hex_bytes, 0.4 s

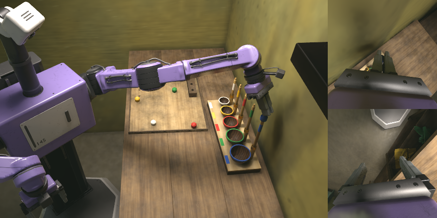R -369 876 442, 0 100 0, 73 0 68, 94. L 369 741 743, 41 82 -40, -70 0 -72, 9. Base. Camera 1058, 0 70 71, 100 0 0

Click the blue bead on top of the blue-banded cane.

8008008008008008000007DD7FD842800800800ED8800800800
